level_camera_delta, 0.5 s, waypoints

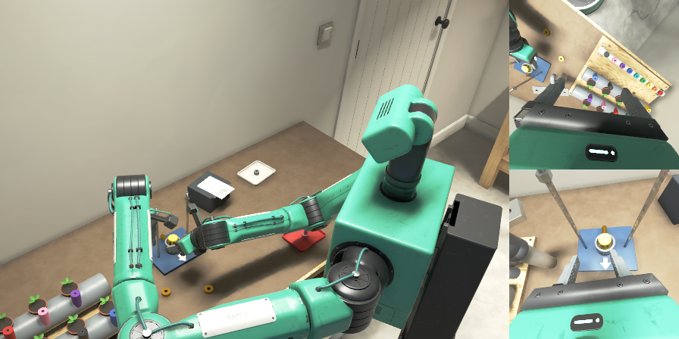R -149 1243 1208, -55 69 47, 65 0 76, 60. L -213 996 916, 0 100 0, -41 0 -91, 110. Base. Camera 1346, 4 61 79, 100 -7 0

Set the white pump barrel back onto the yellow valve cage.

R484485425523473534500 L500500500500500500500 B500500500
